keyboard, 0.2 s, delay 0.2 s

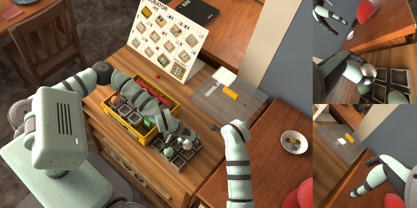R 302 954 475, 0 100 0, 68 0 74, 81, tips 12 -9 103, 18 87 105, 3 88 105. L 129 1054 490, 1 100 0, -100 1 -2, 36, tips 13 -15 104, 18 -64 105, 3 -64 105. Base. Camera 1999, 0 84 55, 100 0 0

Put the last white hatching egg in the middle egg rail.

L> a36 r12 w24 x15
